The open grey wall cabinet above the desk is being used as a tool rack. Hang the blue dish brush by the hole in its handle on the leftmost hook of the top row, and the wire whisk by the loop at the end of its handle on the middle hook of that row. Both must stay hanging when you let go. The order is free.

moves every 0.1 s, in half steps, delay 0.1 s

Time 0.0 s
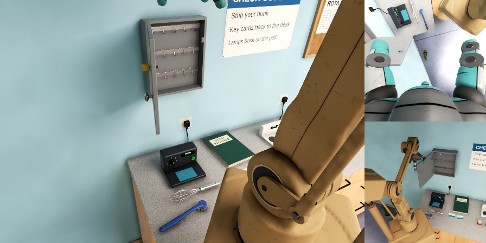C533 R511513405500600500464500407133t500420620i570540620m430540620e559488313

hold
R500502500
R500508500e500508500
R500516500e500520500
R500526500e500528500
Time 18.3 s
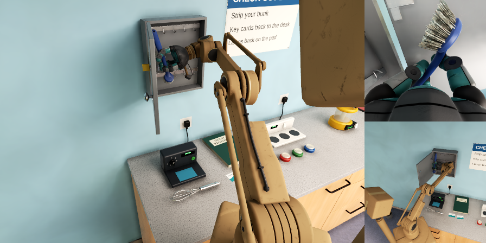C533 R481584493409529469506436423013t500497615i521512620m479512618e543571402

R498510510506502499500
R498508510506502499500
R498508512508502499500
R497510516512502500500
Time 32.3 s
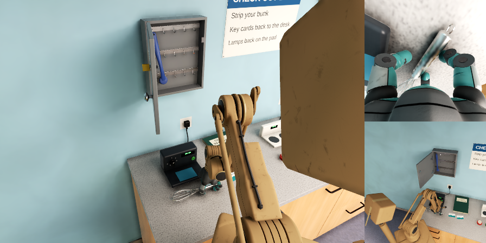C533 R535726447493600497541501409059t500460620i534520620m465520620e544591404

Rt500512503
Rt500512502m508495500
Rt500512500i492496500m509495499
Rt500512499i492496500
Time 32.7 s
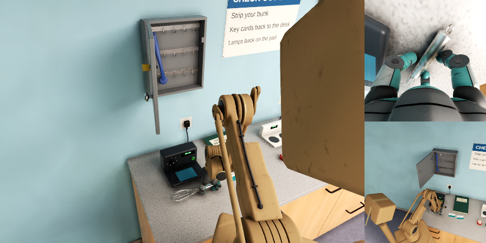C533 R535726447493600497541500409043t500471622i529517621m471517621e544590404

Rt500512498i492496500
Rt500512497i491495498m505497499
Ri489493495m507496497
Rt500515494i488493493m509495496
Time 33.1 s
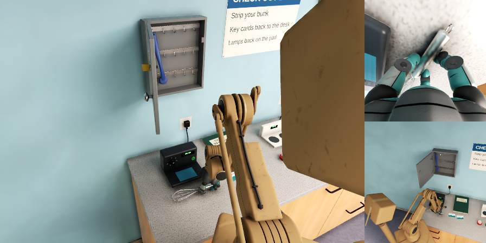C533 R535726447493600498541501409032t500478624i525514622m475515621e544590404

Rt500518492i491495495m510494495
Rt500520490i494497496m510494494
Rt500520490i497498497m510494494
R500500498
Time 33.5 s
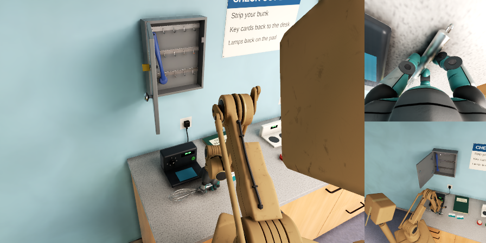C533 R535726447493600498541501409029t500479624i523513621m477513620e544590404

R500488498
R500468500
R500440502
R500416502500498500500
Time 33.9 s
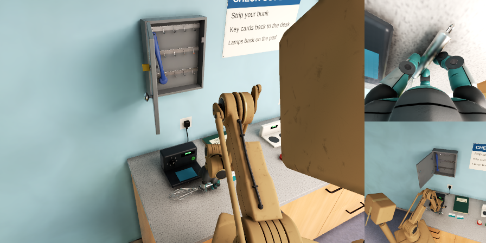C533 R535723447493600497541501409029t500479624i524514621m477513620e544587402

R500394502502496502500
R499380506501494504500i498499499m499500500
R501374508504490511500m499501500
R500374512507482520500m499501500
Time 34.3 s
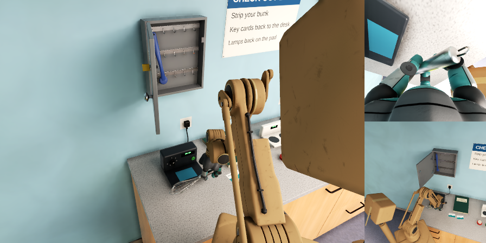C533 R535701448492600498544501410025t500483623i522513620m477513620e546570389

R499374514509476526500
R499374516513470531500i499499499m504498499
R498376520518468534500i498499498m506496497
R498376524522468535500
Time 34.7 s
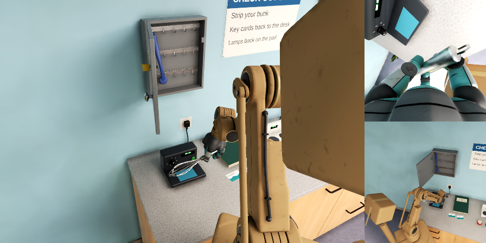C533 R534673451475597501557516419027t500485622i524514620m474515621e551556372

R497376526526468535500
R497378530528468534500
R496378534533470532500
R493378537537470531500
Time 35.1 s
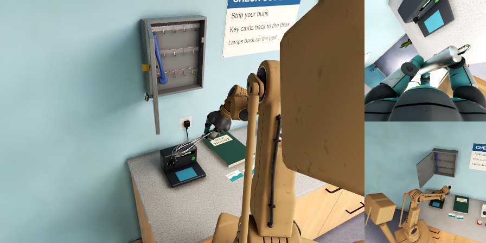C533 R534646457451587509567544440026t500485622i523513619m475515620e555550359

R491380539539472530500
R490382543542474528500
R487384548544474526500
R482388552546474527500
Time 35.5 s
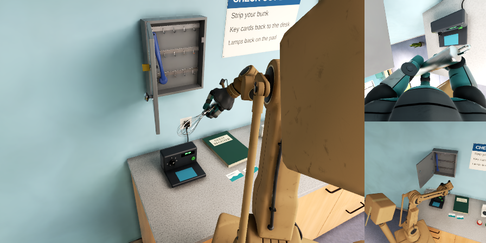C533 R532620465432571519565571472026t500485622i523513619m475515620e556548354

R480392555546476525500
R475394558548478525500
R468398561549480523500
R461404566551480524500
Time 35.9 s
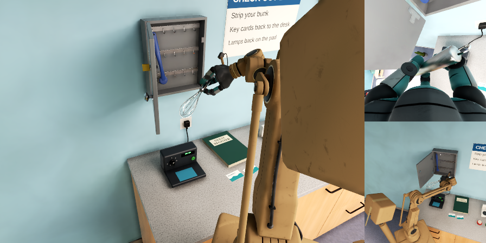C533 R527596477417550525554584510026t500485622i523513619m475515620e557549357

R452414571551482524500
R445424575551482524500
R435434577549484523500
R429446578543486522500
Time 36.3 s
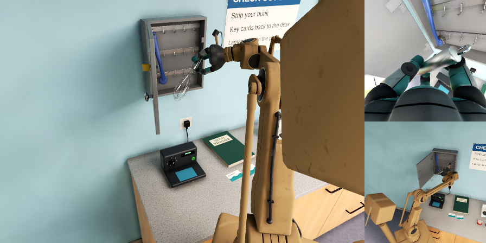C533 R517577491407527527537580548026t500485622i523513619m475515620e557555369

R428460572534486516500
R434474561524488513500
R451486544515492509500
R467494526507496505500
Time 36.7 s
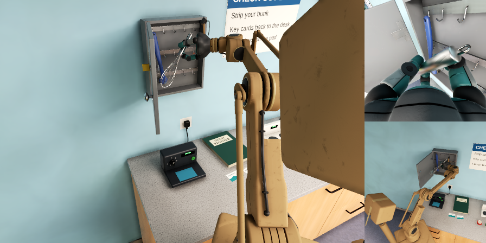C533 R503568507403510521522568570026t500485622i523513619m475515620e554567387

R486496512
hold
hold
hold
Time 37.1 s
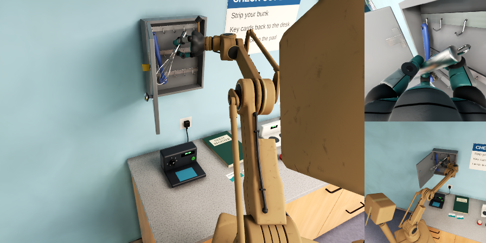C533 R498567511402507519519566572026t500485622i523513619m475515620e552573392

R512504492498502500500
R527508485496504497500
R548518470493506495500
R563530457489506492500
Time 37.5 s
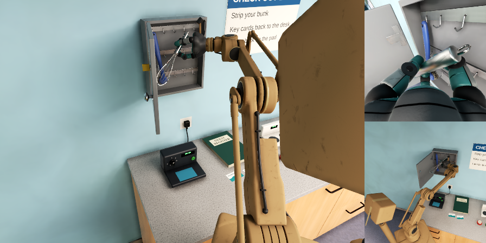C533 R501568509402508521521567571026t500485622i523513619m475515620e553570389

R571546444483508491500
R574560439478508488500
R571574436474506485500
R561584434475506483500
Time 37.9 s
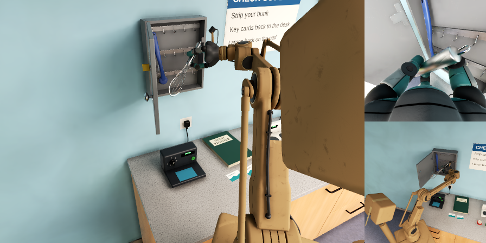C533 R516578498405517525529574561026t500485622i523513619m475515620e558559376

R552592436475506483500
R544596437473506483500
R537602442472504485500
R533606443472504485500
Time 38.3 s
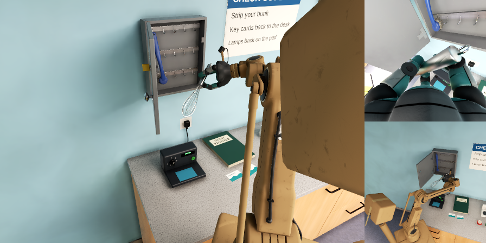C533 R528598484409532525540580544026t500485622i523513619m475515620e560554367

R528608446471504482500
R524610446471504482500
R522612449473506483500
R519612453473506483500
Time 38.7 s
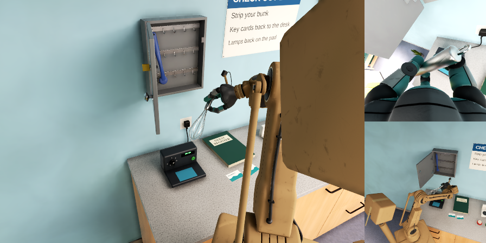C533 R534622471414546521550583526026t500485622i523513619m475515620e561553365

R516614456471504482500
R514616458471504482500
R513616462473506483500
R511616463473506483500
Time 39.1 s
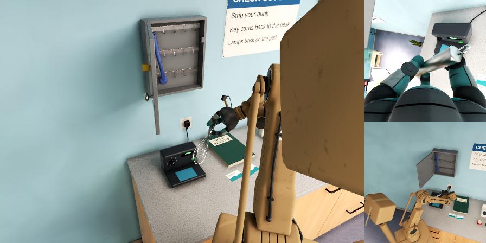C533 R537647461420559513560580506026t500485622i523513619m475515620e563556371

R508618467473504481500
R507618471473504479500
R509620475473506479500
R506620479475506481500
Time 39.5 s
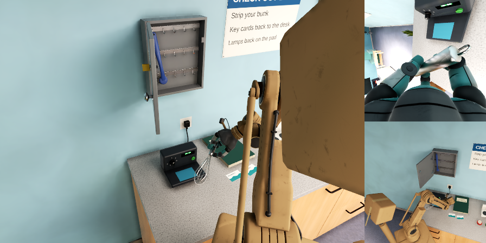C533 R539673454429570504570571488026t500485622i523513619m475515620e564564382

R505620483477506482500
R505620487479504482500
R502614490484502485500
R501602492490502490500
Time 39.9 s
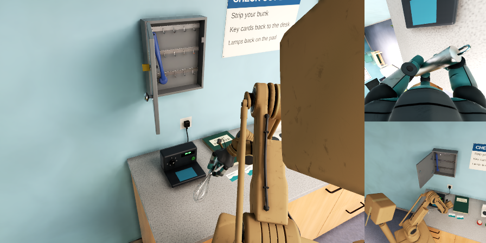C533 R540700450439579494577558473026t500485622i523513619m475515620e565580397

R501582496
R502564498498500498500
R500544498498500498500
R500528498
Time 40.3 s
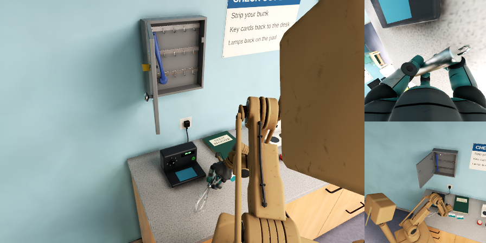C533 R541720449442581490579553470026t500485622i523513619m475515620e565595406

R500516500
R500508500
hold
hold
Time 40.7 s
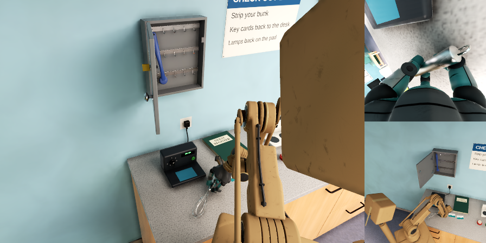C533 R541724449443581490579552469026t500485622i523513619m475515620e565599407

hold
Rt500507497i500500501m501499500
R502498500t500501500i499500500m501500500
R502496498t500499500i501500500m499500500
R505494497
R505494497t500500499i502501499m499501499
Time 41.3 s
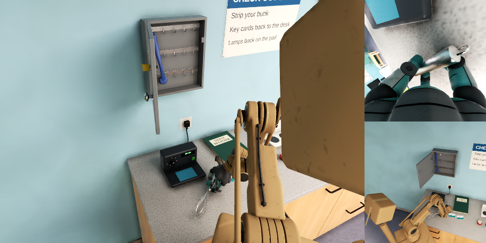C533 R541724449443581490580552469028t500483623i523513619m474515621e565599407

R505496497t500500499i502501500
R505496497t500495499i505503500m495503500
R507496497t500489498i508505501m492505500
R507494497t500482496i510506501m490506499
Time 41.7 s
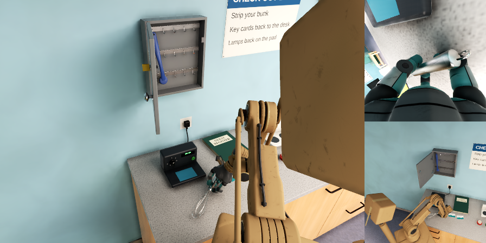C533 R542723448443581490580552470032t500482622i525515619m473516620e566598407

R507494497t500484496i513508500m491505499
R507490497t500486499i515509500m491505500
R507486497t500490501i510506500m492504500
R505480497501502496500t500494501i505503500m495503500
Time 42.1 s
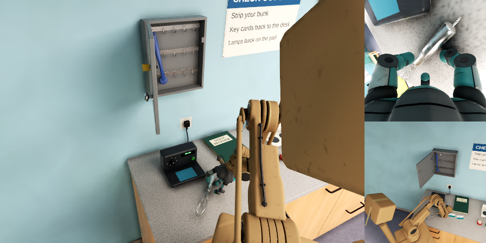C533 R543722447443581490579552469061t500464618i538522619m463521619e567596406

R503476496500504490500i501500500m498501500
R499478496498510477500i498499500m501500500
R492482499498514467500m502499500
R487486502497518459500i497498500m503498500
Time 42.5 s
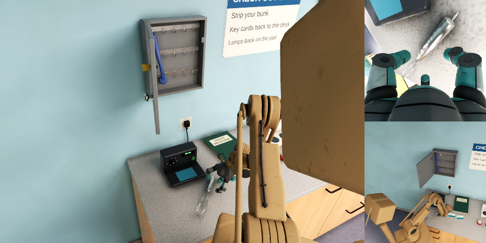C533 R544717447450586492582545466071t500459619i542524619m459524620e564590403

R486488501499520453500i497498500
R486490501499520453500i497498500m503498500
R486490501498518457500i497498500m503498500
R489492502498514467500i497498500
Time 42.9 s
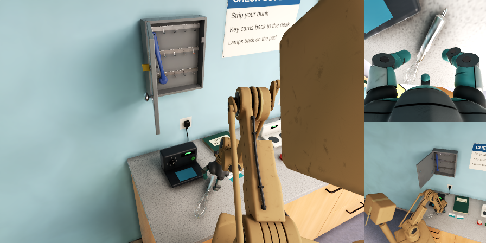C533 R541715447479598495587517453067t500458619i539523620m461522620e553582399

R493496503500510478500i497498500m502499500
R496498499
hold
hold
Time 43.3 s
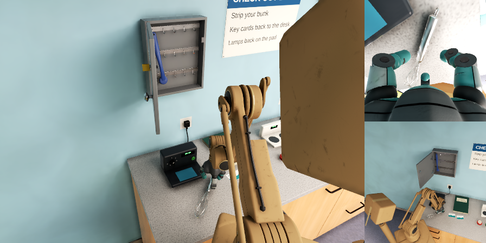C533 R540714447495600495584501446063t500458619i536521619m464521620e547580398

hold
R502506500500496498500
R500516502500488498500t500504499i495497498m505497498
R498528502500480498500t500501500i499499500m501499500
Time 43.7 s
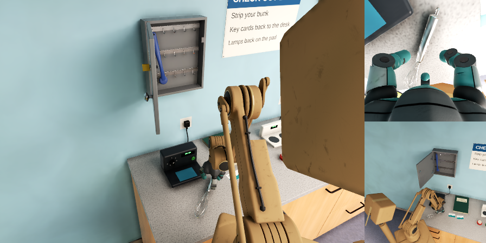C533 R540715447496600495586500448062t500458619i536521619m464521619e546581398

R498538502502476498500t500502499i497498499m504498499
R498540502502482498500t500506498i491495497m509495497
R496536501502488498500t500501500i499500500m501500500
R496528501t500499501i503502501m497502501
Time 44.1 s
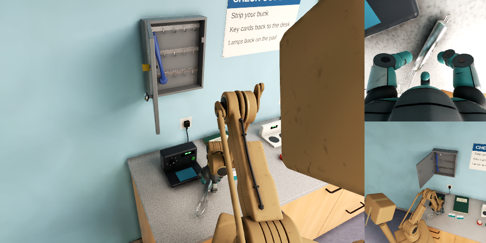C533 R539723448498600496592500461050t500463618i530517618m470517618e545587402

R498516500500498500500i505503502m495503502
R498506500
hold
R500500500
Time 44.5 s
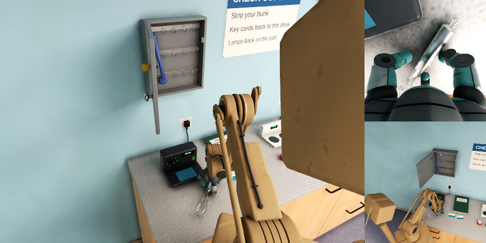C533 R539726448499600496593500463057t500461619i534519619m466520619e544590404

hold
Rt500508500i492495500m508495500
Rt500512503i493496501m507496501
Rt500512503i492496501m508496501
Rt500512502i493496500m508496500
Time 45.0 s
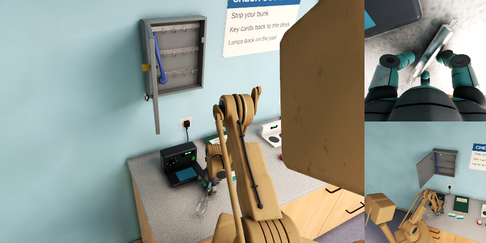C533 R539726448499600496593500463046t500468621i529517620m471517620e544591404

Rt500512500i494497499
Rt500512499
Rt500512498i496498499m503498499
Rt500512496i495497498m505497497
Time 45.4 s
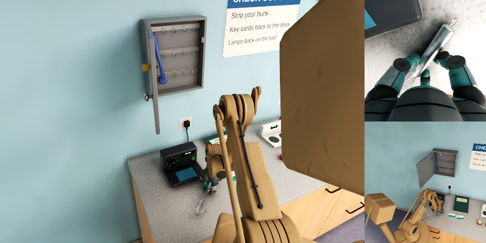C533 R539726448499600496593500463032t500478624i525514620m475514621e544590404

Rt500517493i493496497m506496496
Rt500521490i491495496m508495495
Ri490494495m509495494
Ri488493494m510494494
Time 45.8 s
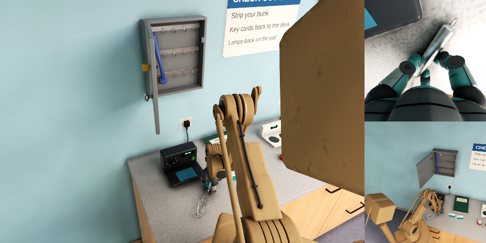C533 R539726448498600496593500463031t500480624i525514621m476514620e544590404

hold
hold
R500494500
R500484500
R500468500
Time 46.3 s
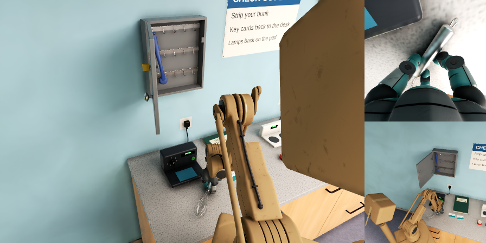C533 R539725448499600496593500463030t500480624i524514621m476514620e544590404

R500452500500498502500
R502430500501496508500
R502410502502496513500
R499396504505492519500
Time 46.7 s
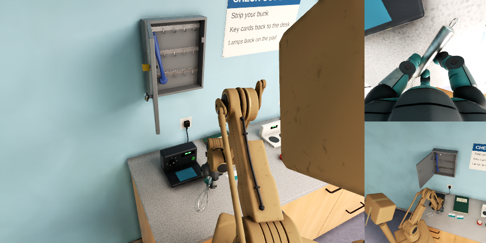C533 R539715448496600496593502464030t500480624i524514621m476514620e546581398

R499388506505490525500
R501382508507488530500
R500380512510488532500
R497380516513488531500
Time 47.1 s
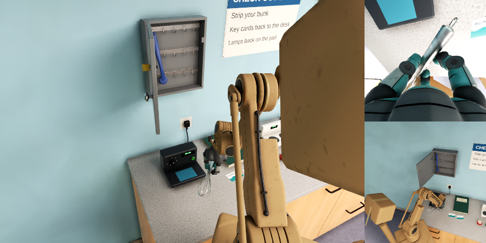C533 R538691450479598499594519471030t500480624i524514621m476514620e551565384

R497380518515488531500
R496380520517486532500
R496382522519488530500
R493382525521488530500
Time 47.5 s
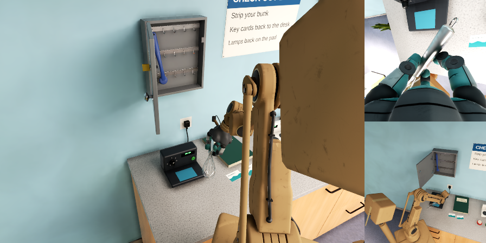C533 R538665454458590506589543484030t500480624i524514621m476514620e556554368

R493382529523488529500
R492382533523488529500
R490384535525488529500
R487386536527490527500
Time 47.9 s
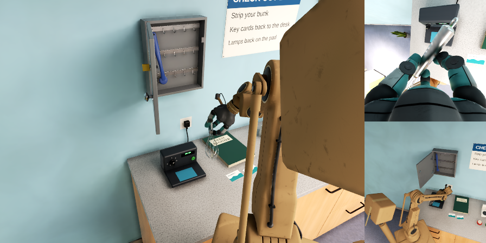C533 R536639460440578515579561500030t500480624i524514621m476514620e557549358

R484386540527490527500
R482388543527488527500
R479390547530488526500
R474392550530490526500
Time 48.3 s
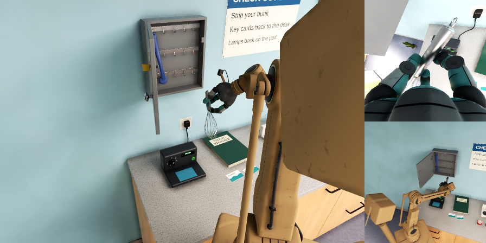C533 R533614468424561523565573520030t500480624i524514621m476514620e558548355

R470394553530490526500
R465400559530490526500
R458406563530490526500
R449414568532488526500
